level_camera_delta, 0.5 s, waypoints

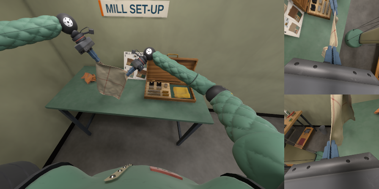R -103 410 577, -75 54 -39, -36 15 92, 2. L -291 303 585, 44 90 -3, -11 2 -99, 2. Base. Head 3 47. Camera 1585, 0 74 67, 100 0 0

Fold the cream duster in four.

R528445494510510470498 L501538497498498472498 B500500500 E501499
